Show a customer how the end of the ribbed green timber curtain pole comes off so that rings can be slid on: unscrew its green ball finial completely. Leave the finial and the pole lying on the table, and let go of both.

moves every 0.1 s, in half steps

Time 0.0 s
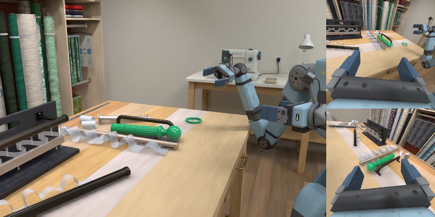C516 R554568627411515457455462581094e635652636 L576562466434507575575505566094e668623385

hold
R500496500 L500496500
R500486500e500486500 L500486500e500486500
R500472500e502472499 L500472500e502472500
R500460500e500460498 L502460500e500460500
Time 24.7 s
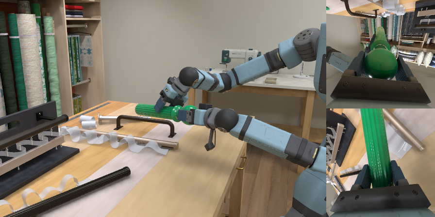C516 R496590552443581512574544551049e571575631 L520584523438515577422488439072e639602450

L505498497561486421500
L505498497537492452500
L503498497513498483500
L503498497
hold
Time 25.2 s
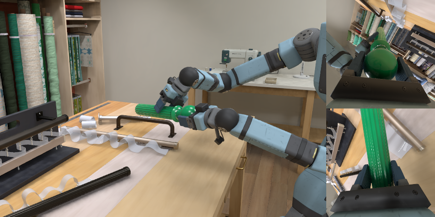C516 R496590552443581513574544551049e571575631 L520584523438515577428526436072e640604455

L503498497496502507513
L502498499472508538500
L502496499445516571500
L502498499433518584500
L500498502433516586500
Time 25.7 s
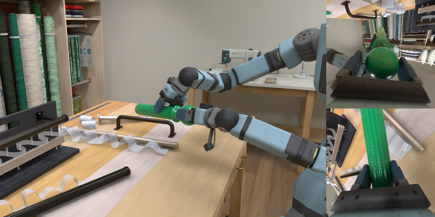C516 R496590552443581513574544551049e571575631 L520584523438515577424462447085e638601449

L500500502433516584500
L498498501433516584500
L498500501433516584500
L500500502433516584500
L500500500433516584500e491486479
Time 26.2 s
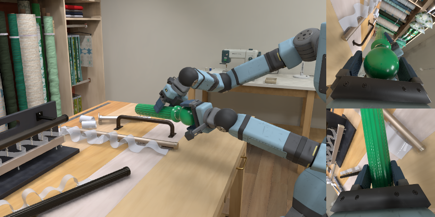C516 R496590552443581513574544551049e571575631 L520584524438515577481402503085e635596441

L500498500433518584500
L502500500433518584500
L502500500433516584500
L500500500433516584500
L500498500433516584500
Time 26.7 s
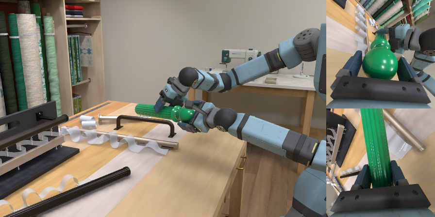C516 R496590552443581513574544551049e571575631 L520584524438515577550432553085e632592435

L500500498433516584500
L502500499433516586500
L500498500433518586500
L502500500433518584500
L502498500433516584500
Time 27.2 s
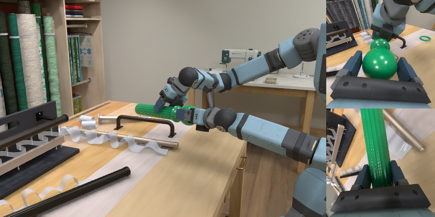C516 R496590552443581513574544551049e571575631 L520584524438515577576537553085e630588431

L500498500433516584500
L500498500433516584500
L502502500433516584500
L500500500433516584500e500500500
L500498498443514572460
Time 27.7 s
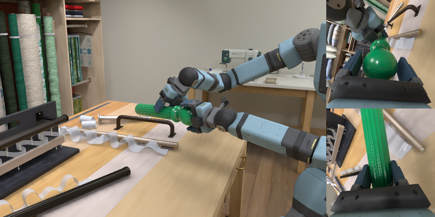C516 R496590552443581513574544551049e571575631 L520584524438515577521598498085e629586430

L502498500491504512460
L500498498542490449460
L500500500563484421490
L500500500567484416490
L502500500567484416490
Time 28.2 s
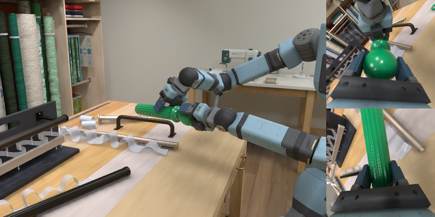C516 R496590552443581514574544551049e571575631 L520583523438515577564567538072e630587430

L502500500567484416500
L502500500567484416500
L502500500567484416500
L502500500567484416500
L502500500567484416500
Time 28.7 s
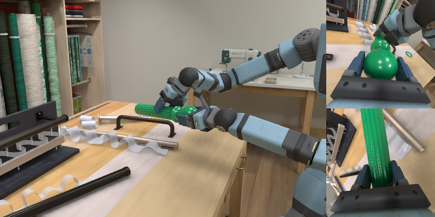C516 R496590552443581513574544552049e571575631 L520583523439515577575480563072e631590432

L502500500567484416500e508514517
L502500500567484416500
L502500500565484415500
L502500500567484414500
L502500500567484414500e511520523
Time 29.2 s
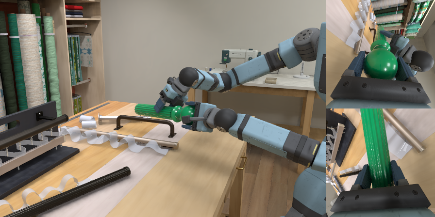C516 R496590552443581512574544552049e571574631 L520583523438514578508403524072e633593437

L501500502565484415500
L504500501565484415500
L504500499565484415500
L504500499565484415500
L504498499565484415500
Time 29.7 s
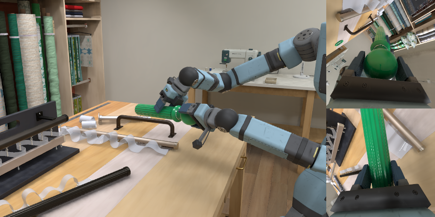C516 R496590552443582512574544552049e571574631 L520584523438514577437432462072e636599444

L504498499567486414500
L504498499567486414500
L505498497567486416500
L505498497561488423500
L505498497537492452500
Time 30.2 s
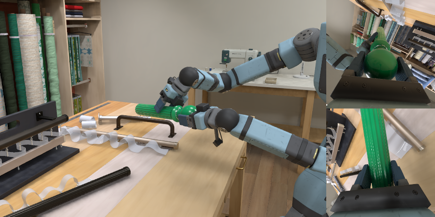C516 R496590552443581513574544551049e571575631 L520584523438515577426522436072e640603453

hold
L503496497502502499500
hold
hold
L504498499472508538513
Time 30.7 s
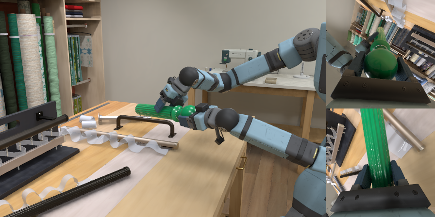C516 R496590552443581513574544551049e571575631 L520584523438515577426522436072e640603454

L502498500442516574500
L502498500433518584500
L500498498433518586500
L500498502433518586500
L500498502433516584500
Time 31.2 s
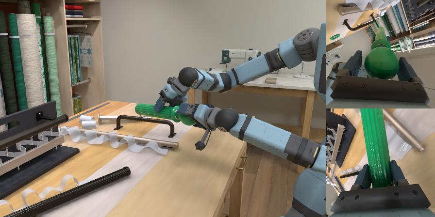C516 R496590552443581513574544551049e571575631 L520584523438515577439428466085e637599444

L500500502433516584500
L498500500433516586500
L500498500433518584500
L502498500433518584500
L500500500433516584500
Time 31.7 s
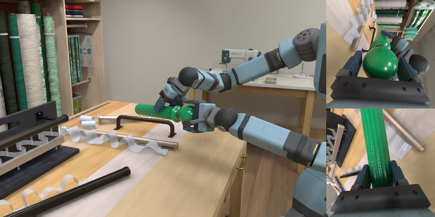C516 R496590552443581513574544551049e571575631 L520583523438515577513405529085e633594437

L500500500433516584500
L500498500433516584500
L500500498435516585500e497492489
L502500500433518584500
L502498500433518584500
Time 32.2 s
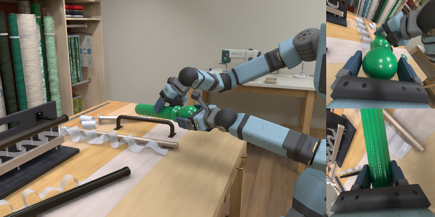C516 R496590552443581513574544551049e571575631 L520583523438515577574476563085e631590433

L500498500433516586500
L500500500433516584500
L502500500433516584500
L500500498433516584500
L500500498433518584500
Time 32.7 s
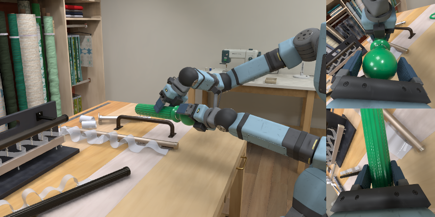C516 R496590552443581513574544551049e571575631 L520584523438515577561571535085e630587430

L502498500433518584500
L502498500433516584500
L500498500442514574460
L500500500490502514460
L502500500542490449460
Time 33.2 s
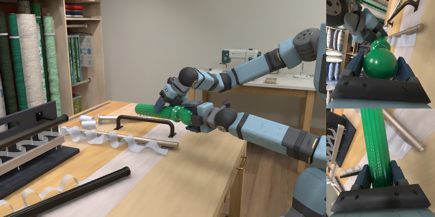C516 R496590552443581513574544551049e571575631 L520584523438515577525597502073e629585428

L502500500564486419460e504510507
L502498500567484414490
L502500500567484416490
L502500500567484416490
L502500500567484416500
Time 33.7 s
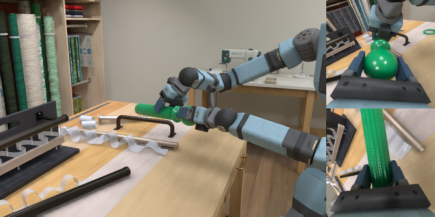C516 R496590552443581513574544551049e571575631 L520583523438515577577531556072e630587430

L502500500567484416500e507514512
L502500500567484416500
L502500500567484416500
L502500500567484416500
L502500500567484416500
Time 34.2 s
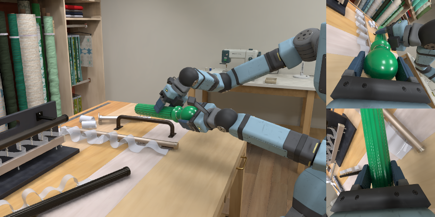C516 R496590552443581513573544552049e571574631 L520584523438515577553435554072e632591433

L502500500567484416500
L502500500567484416500
L502500500567484416500
L502500500565484415500
L502500500565484413500
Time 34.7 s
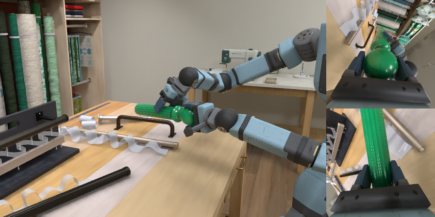C516 R496590552443581512574544552049e571574631 L520583523438514577476403499072e634595438

L502500500565484413500e514520528
L504500499565484415500
L504500499567484416500
L505498497567486416500
L505498497567486416500
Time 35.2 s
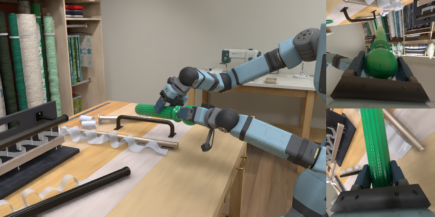C516 R496590552443581512574544551049e571575631 L521584522438514577423468444072e638600446

L505498497567486416500
L505498497561486421500
L505498497537492452500
L503498497513498483500
L503498497
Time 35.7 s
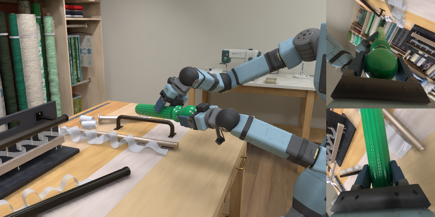C516 R496590552443581512574544551049e571575631 L521583522438515577428526436072e640603453

hold
L503498497496502507513
L502498499472508538500
L502498499445514571500
L500498500434516582500
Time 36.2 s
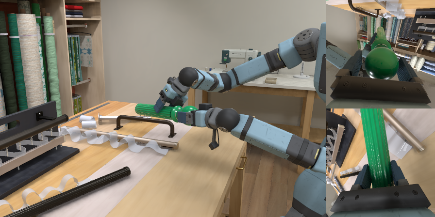C516 R496590552443581513574544551049e571575631 L521583522438515577422482441085e639602449

L500498502433518584500
L500500502433518584500
L500500502433516584500
L500500502433516584500
L500500502433516584500
